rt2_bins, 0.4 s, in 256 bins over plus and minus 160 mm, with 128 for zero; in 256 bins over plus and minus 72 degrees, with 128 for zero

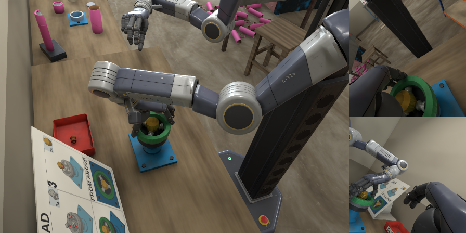R 397 -293 207, 30 69 -65, 42 52 74, 54, tips 15 12 125, 24 81 125, 6 82 125, -10 40 66, -22 39 59. L 427 -1 123, 1 0 -100, 99 15 0, 96, tips 15 12 123, 22 -107 124, 4 -106 125, -12 -102 122, -28 -100 105. Base. Camera 578 496 761, -26 -61 -75, -94 33 6

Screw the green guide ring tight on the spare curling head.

0 128 128 128 128 128 128 110 128 128 128 128 128 128 128 128 128 128 128 128 128 128 128 130 128 128 128 128 93 21 128 128 128 128 128 128 128 128 128 128 128 128 128 128 128 128 128 128
